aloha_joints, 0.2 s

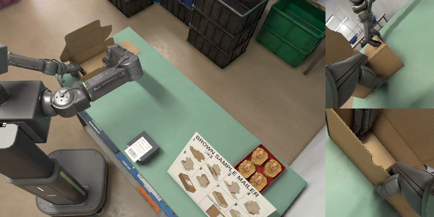R joints 90 59 -121 90 99 -35 -20, 512 -309 817, -15 -15 -98, 69 69 -21, 0, tips 13 33 103, 18 43 104, 4 42 104, -10 40 101, -23 41 92. L joints 78 10 -112 94 30 -36 66, 458 -137 820, 9 -13 -99, -58 80 -15, 4, tips 13 -32 103, 18 -49 105, 4 -49 105, -10 -50 102, -24 -52 91. Torso joints 716. Base. Camera -458 -537 2084, 48 -5 -88, -4 -100 4
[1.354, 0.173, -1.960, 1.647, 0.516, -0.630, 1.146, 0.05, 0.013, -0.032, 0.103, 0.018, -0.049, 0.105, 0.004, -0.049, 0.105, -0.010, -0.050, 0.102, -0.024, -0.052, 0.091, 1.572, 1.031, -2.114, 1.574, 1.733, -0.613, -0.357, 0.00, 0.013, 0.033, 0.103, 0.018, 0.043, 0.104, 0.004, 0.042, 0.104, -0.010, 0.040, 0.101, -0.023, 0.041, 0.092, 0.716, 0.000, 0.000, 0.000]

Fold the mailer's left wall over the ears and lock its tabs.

[1.287, 0.189, -1.945, 1.627, 0.423, -0.618, 1.174, 0.00, 0.014, -0.046, 0.098, 0.017, -0.043, 0.102, 0.004, -0.046, 0.103, -0.010, -0.050, 0.102, -0.024, -0.052, 0.091, 1.565, 1.017, -2.119, 1.553, 1.739, -0.627, -0.358, 0.00, 0.015, 0.066, 0.083, 0.015, 0.022, 0.092, 0.005, 0.029, 0.096, -0.009, 0.034, 0.097, -0.023, 0.041, 0.092, 0.715, 0.000, 0.000, 0.000]
